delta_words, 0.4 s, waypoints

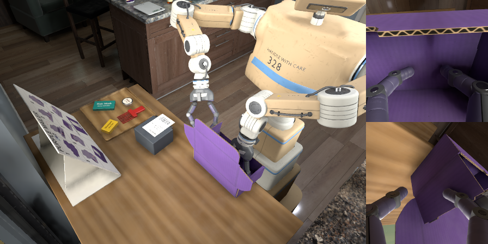R 85 717 695, 9 83 -55, 94 -25 -24, 53, tips 0 -38 146, 0 32 146. L 189 811 550, -19 97 -15, 63 0 -77, 40, tips 0 29 146, 0 -28 146. Base. Camera 830, 0 71 71, 100 -1 0

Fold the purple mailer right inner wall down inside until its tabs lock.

R right 25 down 12 near 2 tipaway 3 cw 24 tipright 21 close 3t500504500i500503501 L down 8 tipaway 0 open 6t500498501i500492503 B500500500
